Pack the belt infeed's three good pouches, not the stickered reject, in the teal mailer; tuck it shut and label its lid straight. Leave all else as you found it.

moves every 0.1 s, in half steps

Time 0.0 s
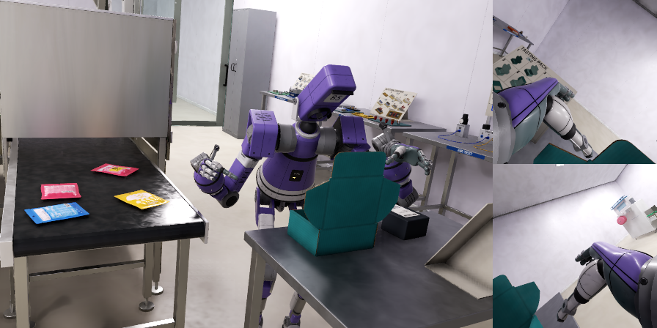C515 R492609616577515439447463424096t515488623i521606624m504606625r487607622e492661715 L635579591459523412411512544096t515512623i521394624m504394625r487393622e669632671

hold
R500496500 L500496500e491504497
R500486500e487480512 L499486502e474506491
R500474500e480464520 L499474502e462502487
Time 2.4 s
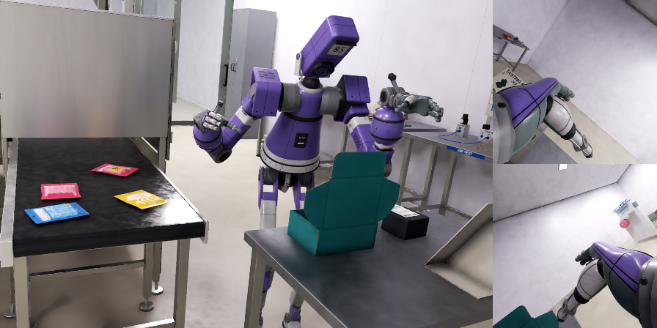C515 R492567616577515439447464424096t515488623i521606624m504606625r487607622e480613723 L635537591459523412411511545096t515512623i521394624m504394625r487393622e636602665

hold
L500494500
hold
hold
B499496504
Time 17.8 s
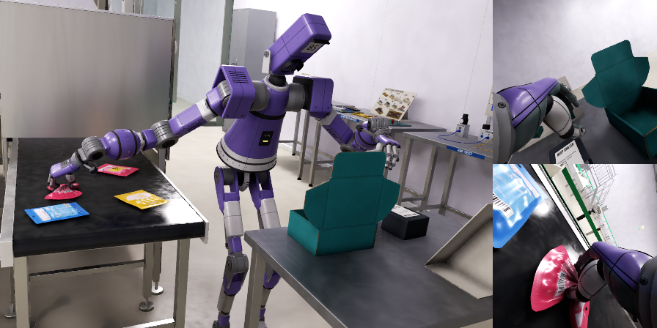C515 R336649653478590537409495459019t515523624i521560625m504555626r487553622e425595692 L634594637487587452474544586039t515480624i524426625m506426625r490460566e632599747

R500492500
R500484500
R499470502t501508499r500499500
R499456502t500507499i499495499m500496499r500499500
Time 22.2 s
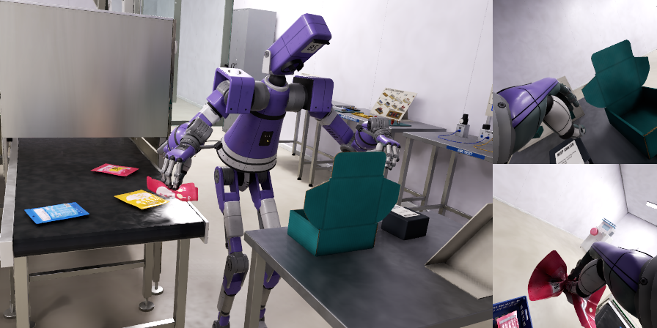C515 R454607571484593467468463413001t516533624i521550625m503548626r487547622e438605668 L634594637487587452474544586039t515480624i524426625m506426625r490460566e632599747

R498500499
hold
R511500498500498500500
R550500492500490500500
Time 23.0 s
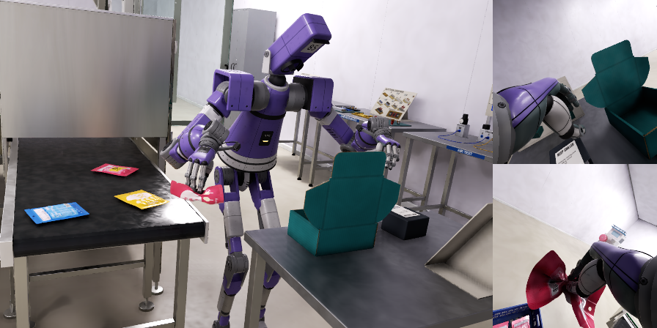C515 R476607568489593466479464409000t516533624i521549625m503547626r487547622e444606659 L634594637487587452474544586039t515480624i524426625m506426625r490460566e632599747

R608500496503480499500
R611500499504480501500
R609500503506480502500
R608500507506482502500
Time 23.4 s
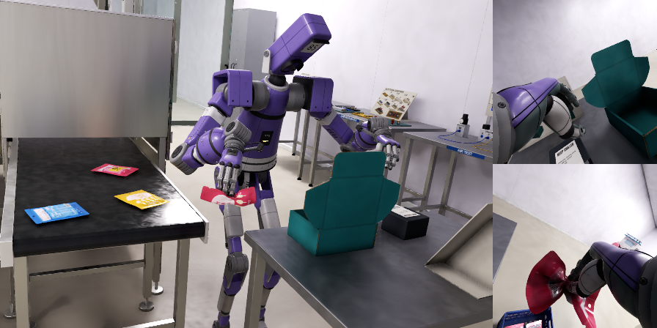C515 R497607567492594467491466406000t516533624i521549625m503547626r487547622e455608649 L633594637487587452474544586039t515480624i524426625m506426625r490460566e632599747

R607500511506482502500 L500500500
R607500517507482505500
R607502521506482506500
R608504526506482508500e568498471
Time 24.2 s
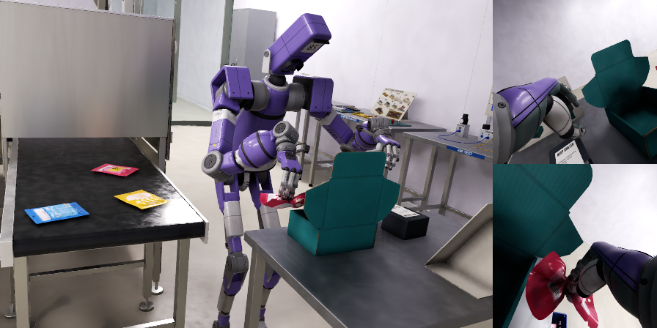C515 R545609578489596475520477405000t515534624i521549625m504547626r487547622e486608638 L634594637487587452474544586039t515480624i524426625m506426625r490460566e632599747

R600508540505484510500
R600510542506484513500e577488493
R600510542506486513500e578484496
R599512544506486513500e580482503
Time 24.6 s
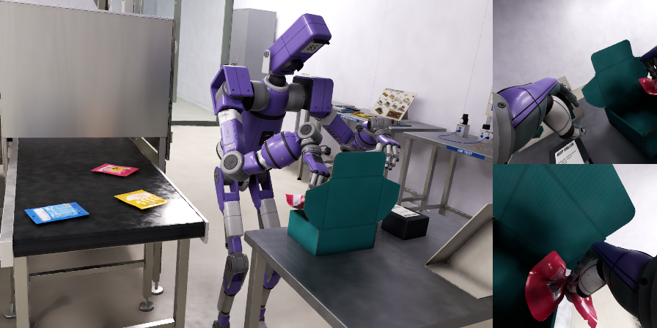C515 R564611585484596477531482407000t515534624i521549625m504547626r487547622e503606637 L633595637487587452474544586039t515480624i524426625m506426625r490460566e632600747

R593510542504486512500
R580510537505488510500
R558506529504492508500
R529502515
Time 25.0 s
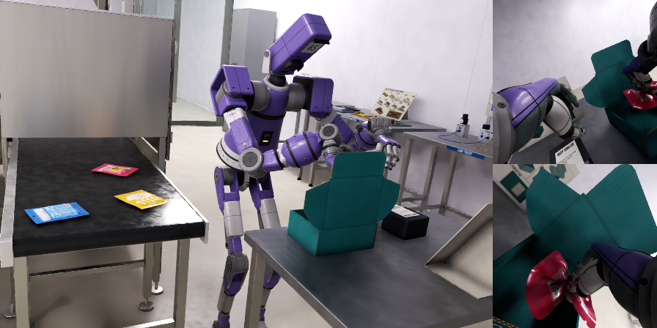C515 R582614594477595478540489409000t515534624i521549625m504546625r487547622e517602639 L634594637487587452474544586039t515480624i524426625m506426625r490460566e632599747

R509500505500498500500
R500500500
hold
hold
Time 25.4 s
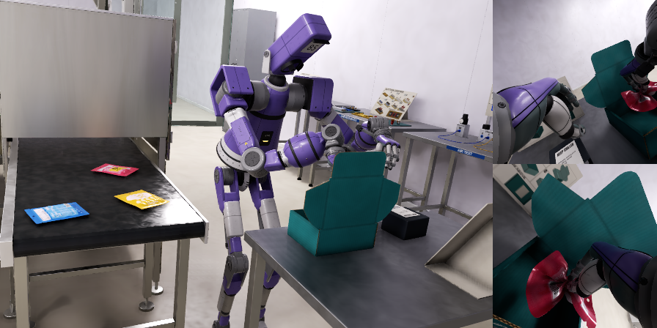C515 R584614595477595478542489410000t515534624i521549625m504546625r487547622e518602639 L633594637487587452474544586039t515480624i524426625m506426625r490460566e632599747

hold
hold
hold
hold
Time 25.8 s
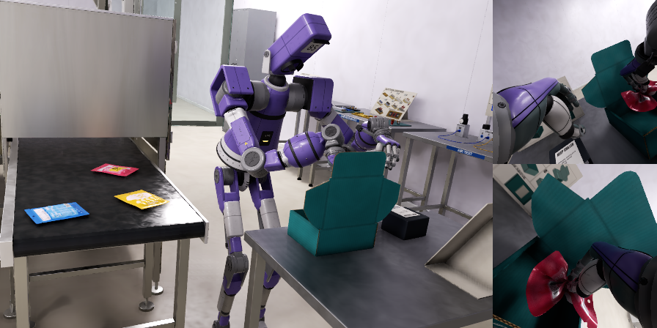C515 R584614595477595478542489410000t515534624i521549625m504546625r487547622e518602639 L634594637487587452474544586039t515480624i524426625m506426625r490460566e632599747

hold
hold
R501518498
R502536494
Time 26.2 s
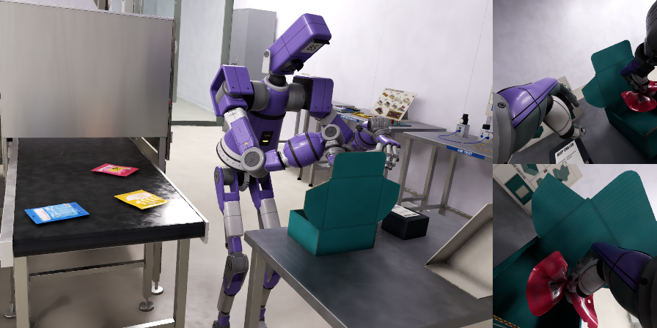C515 R584615595477595478542489410000t515534624i521549625m504546625r487547622e518603640 L634594637487587452474544586039t515480624i524426625m506426625r490460566e632599747

R505552491
R505564491
R505570491
R504570489
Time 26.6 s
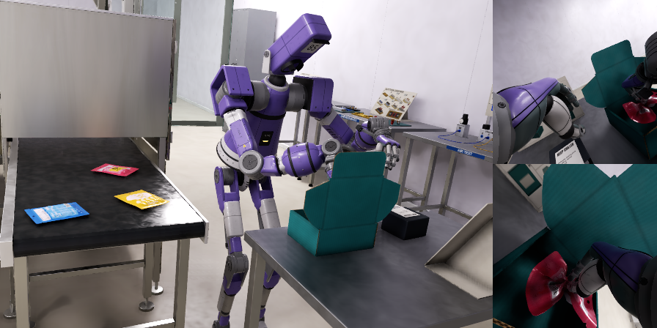C515 R585627593477595478541490410000t515534624i521549625m504546625r487547622e516606643 L634594637487587452474544586039t515480624i524426625m506426625r490460566e632599747

R504568489e491508507
R505566491e494506506
R505556493
R502544494
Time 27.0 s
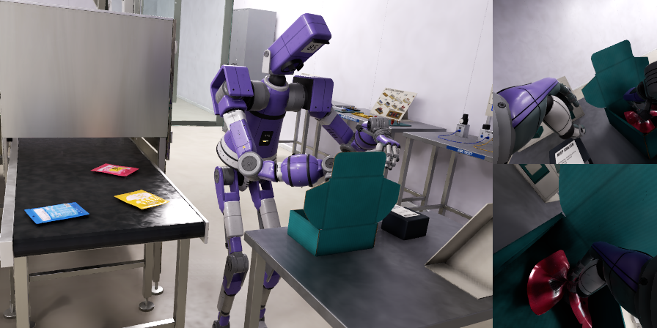C515 R586641591476595478541490410000t515534624i521549625m504546625r487547622e515607645 L634594637487587452474544586039t515480624i524426625m506426625r490460566e632599747

R501524496 L500500500
hold
Rt501508498
hold
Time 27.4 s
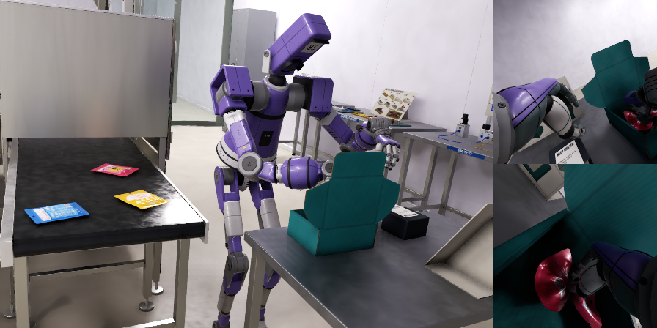C515 R587645590477595478541489410000t515534624i521549625m504545625r487547622e515608645 L633594637487587452474544586039t515480624i524426625m506426625r490460566e632599747

hold
R497506501
Rt501503499i500503500m500506501r499507501
Rt500493500i500515501m500521503r499521502
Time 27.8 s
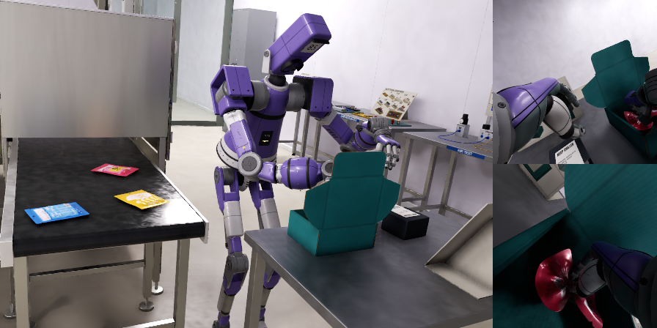C515 R587645590477595478542489410000t515535624i521551626m504548625r487550622e515608645 L634594637487587452474544586039t515480624i524426625m506426625r490460566e632599747

Rt500486500i500523500m500524502r499523500
Rt500484501i500522499m500525501r500522500
Rt501485501i500516498m501518498r501511499
Rt502489500i500506499m501512497
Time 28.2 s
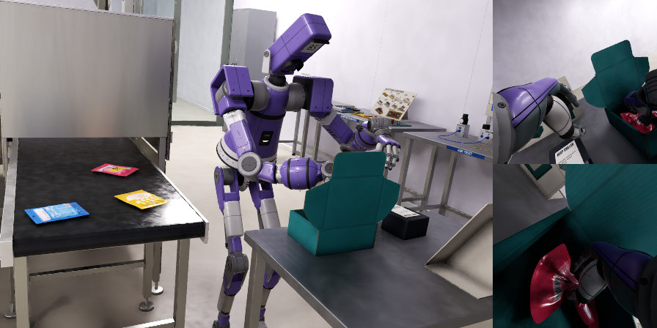C515 R587645590477595478541489410038t514520624i521573625m504574626r487574622e515608645 L633594637487587452474544586039t515480624i524426625m506426625r490460566e632599747

Ri500501500m500502499r501501499
Rm500498501
Rt500502500i500501500m499502501r500499500
Rt500509500i500499500m500502500
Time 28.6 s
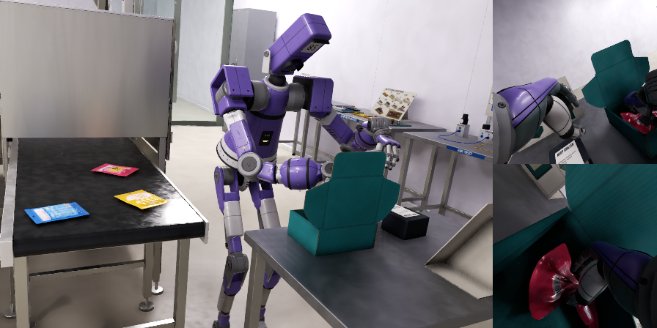C515 R586646590477595478542489410046t515516624i521575625m504578625r487574622e515608645 L634594637487587452474544586039t515480624i524426625m506426625r490460566e632599747

Rt500514499i500497499m500501499
Ri500496500r500499500
Rm500498500r500499500
Rt500493501i500502501m500496501r500501500
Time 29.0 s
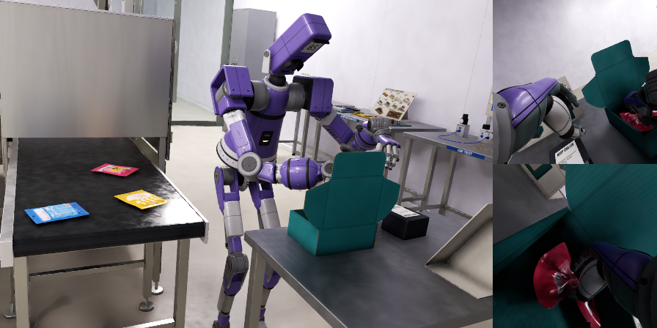C515 R586646590477595478542489410033t515527623i521572625m504578625r487573622e515608645 L634594637487587452474544586039t515480624i524426625m506426625r490460566e632599747

Rt500490502
Rt500490501m500498500
Rt500497500
Rt500501500
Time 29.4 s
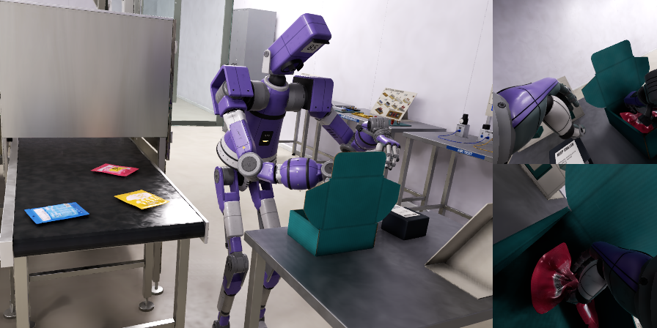C515 R586646590477595478542489410042t515518624i521574626m504574625r487574622e515608645 L634594637487587452474544586039t515480624i524426625m506426625r490460566e632599747

hold
hold
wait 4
R499474504t500498500i500502500m500502500r500503500
R497444509t500492500i500508500m500508500r500508500
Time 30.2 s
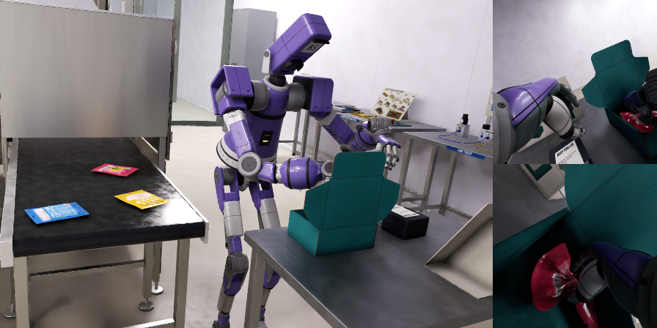C515 R586643591477595478542489410041t515519625i521575626m504575625r487575622e515608645 L634595637487587452474544586039t515480624i524426625m506426625r490460566e632599747

R493418513t500487500i500513500m500513500r500513500
R489404513t500483500i500517500m500517500r500515500
R473402505499506497500t500482500i500518500m500518500r500518500e494484476
R452410491494514492500t501483499i500514500m500518500r500515499
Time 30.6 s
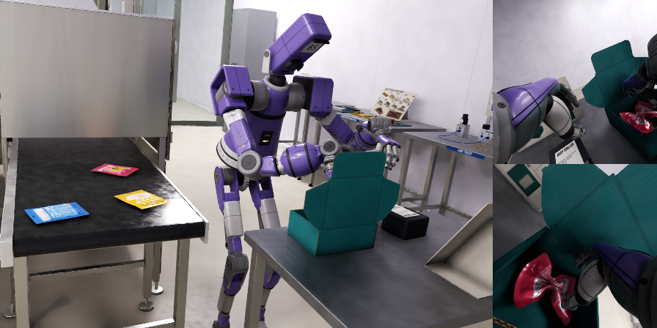C515 R584624593478595478540488409076t515502625i521593626m504593625r487592622e514606642 L634594637487587452474544586039t515480624i524426625m506426625r490460566e632599747

R428436474492522487500t500482496i500517496m500518498r500519497
R415464463491528484500t500483494i500516493m500516495r500518494
R409480457490530481500t500483492i500515492m500514493r500519491
R408486454488532481500t502482489i500517489m500516489r500517489e436514496
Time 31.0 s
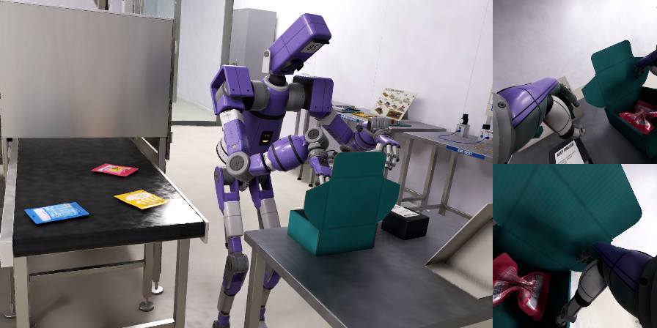C515 R567614586486596475521478405096t515480620i521610622m504614621r487615617e504608640 L634594637487587452474544586039t515480624i524426625m506426625r490460566e632599747

R409490457490532481500t499484488i500520485m500516488r500516488
R410490461489530483500t499489490i500514487m500512490
R409490463489530483500t499495494m500507494
R408492465489532483500t500498497
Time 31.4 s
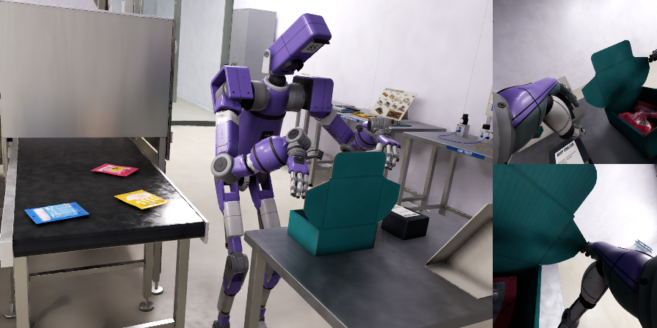C515 R547612577493595469495469405096t515464607i521629608m504629609r487630605e491611641 L634594637487587452474544586039t515480624i524426625m506426625r490460566e632599747

R408496467491534484500e450506510
R408496471490534486500
R408498473490534486500
R408498478492534487500
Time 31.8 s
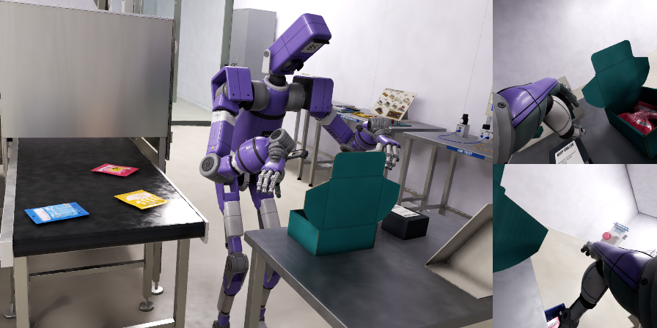C515 R528611570496593464468464412096t515464606i521630607m504631608r487631605e481612644 L634594637487587452474544586039t515480624i524426625m506426625r490460566e632599747

R406500479492534487500
R405500481492534487500e462502512
R405500485493534489500e464500511
R405500487493536489500e470500513
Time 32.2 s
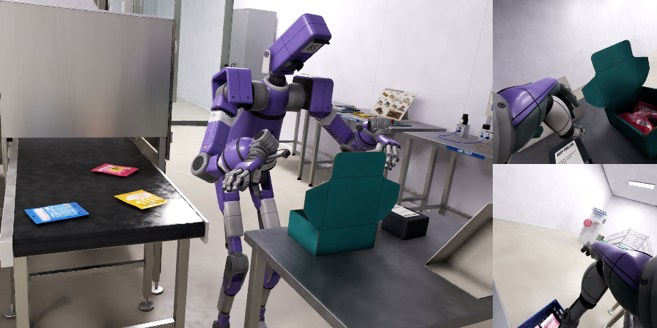C515 R507611566496591460443465426096t515464606i521630607m504631608r487631605e473613647 L633595637487587452474544586039t515480624i524426625m506426625r490460566e632599747

R402500488493536489500e472500513
R400502490494536492500e473500511
R396502493496536492500e475498510
R396500495496538492500e476496508
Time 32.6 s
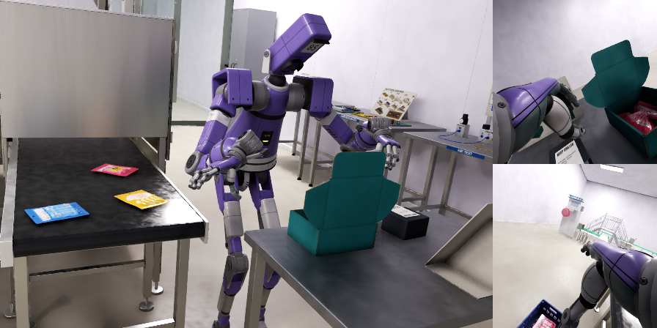C515 R485611564492590458423467445096t515464606i521630607m504631608r487631605e467613650 L634594637487587452474544586039t515480624i524426625m506426625r490460566e632599747

R395500496496538494500e476496506
R403502499496534494500e479496505
R441500500497520497500
R477500500
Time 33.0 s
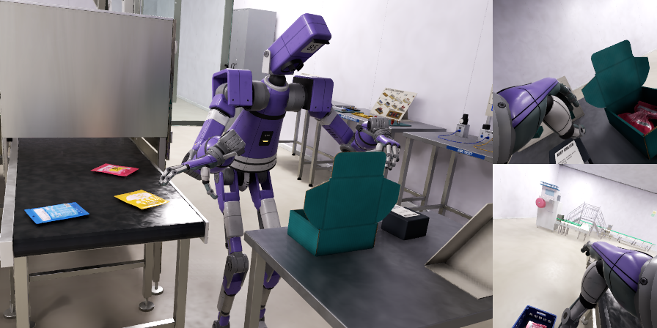C515 R466611564486590458411470465096t515464606i521630607m504631608r487631605e462612651 L633594637487587452474544586039t515480624i524426625m506426625r490460566e632599747

R500500500499502502500
hold
hold
R454502503499516497500
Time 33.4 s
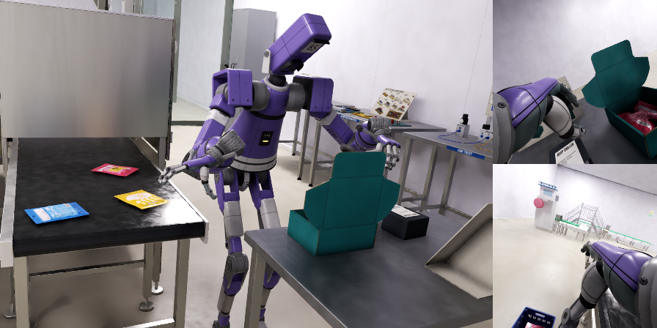C515 R466611564485589458411469466096t515464606i521630607m504631608r487631605e463612651 L634594637487587452474544586039t515480624i524426625m506426625r490460566e632599747

R409506506498530495500
R390508510496536494500
R394510511496536494500e476492506
R397512514497534497500e475492506
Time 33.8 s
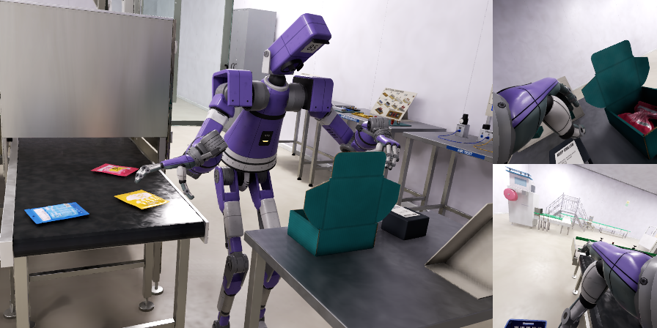C515 R444613566479589460404473489096t515464606i521630607m504631608r487631605e459611652 L633594637487587452474544586039t515480624i524426625m506426625r490460566e632599747

R394514517497534497500e476492506
R393518521495534496500
R398518523494534498500
R401520528496532499500
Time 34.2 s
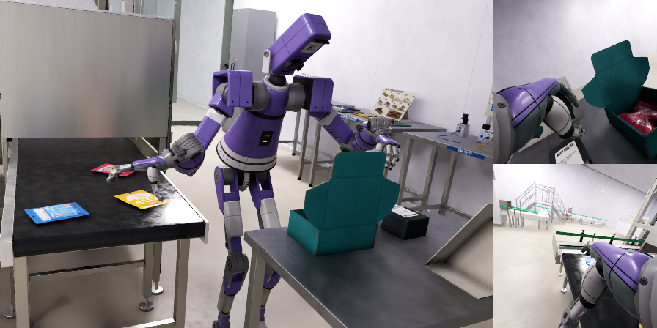C515 R424616569473589463404476511096t515464606i521630607m504631608r487631605e454610654 L633594637487587452474544586039t515480624i524426625m506426625r490460566e632599747

R399522532494530498500
R402524537495530496500
R404524538495528496500e477492511
R405526540492528497500e474490512
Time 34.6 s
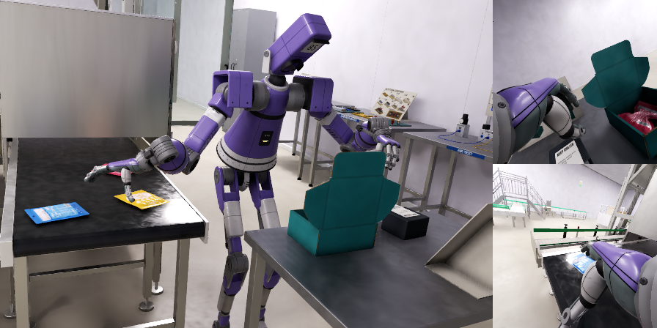C515 R400621578467588467409480536096t515464606i521630607m504631608r487631605e450609656 L634595637487587452474544586039t515480624i524426625m506426625r490460566e632599747

R404526542492528497500
R407526545492526497500
R409528546494526498500
R411528547494524498500
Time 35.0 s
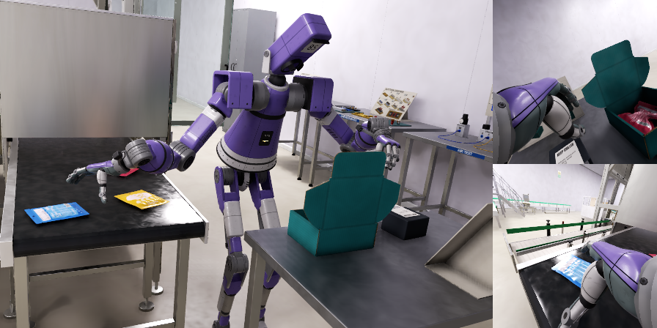C515 R379627588463587469417484554096t515464606i521630607m504631608r487631605e446606657 L634594637487587452474544586039t515480624i524426625m506426625r490460566e632599747

R411528547492524497500
R410528549492524497500
R415526548492524497500
R431520539494520500500
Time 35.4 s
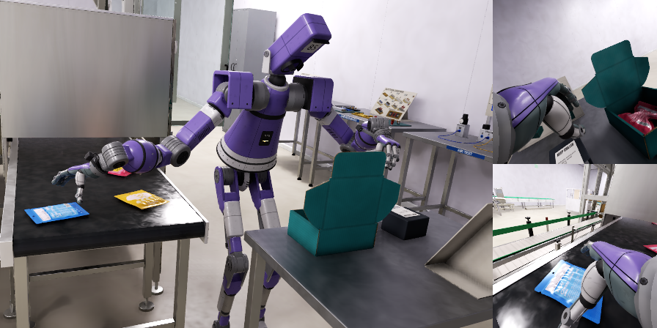C515 R360633598460587471428490569096t515464606i521630607m504631608r487631605e441602657 L634594637487587452474544586039t515480624i524426625m506426625r490460566e632599747

R453514526496512501500
R473510516498506499500
R484504509498504499500
R492502504
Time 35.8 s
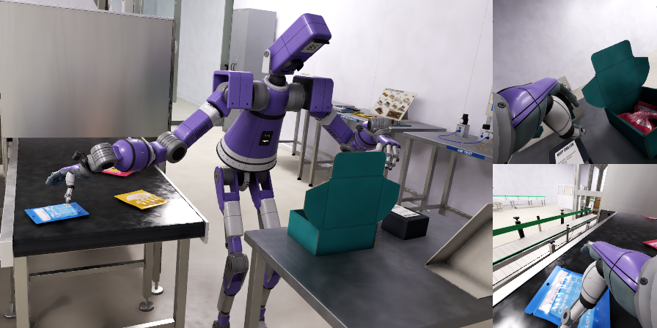C515 R352635602459586471433492574096t515464606i521630607m504631608r487631605e438599656 L634594637487587452474544586039t515480624i524426625m506426625r490460566e632599747

R497502501500502500500
R500500500
hold
hold
hold
